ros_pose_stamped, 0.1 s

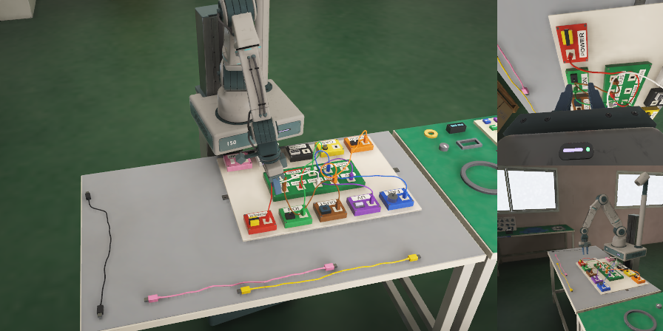R 462 -27 152, 3 19 -98, -99 15 0, 29. Base. Camera 1617 -583 1241, -73 29 -62, 37 93 0
pose: {position: {x: 0.4623, y: -0.0269, z: 0.1520}, orientation: {x: -0.650, y: 0.754, z: 0.061, w: 0.072}}
gripper: {position: 0.0295}
base: {forward: 0.0000, left: 0.0000, turn_left: 0.000}

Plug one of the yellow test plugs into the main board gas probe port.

pose: {position: {x: 0.5045, y: -0.0492, z: 0.1551}, orientation: {x: -0.653, y: 0.757, z: 0.002, w: 0.004}}
base: {forward: -0.0002, left: 0.0000, turn_left: 0.000}
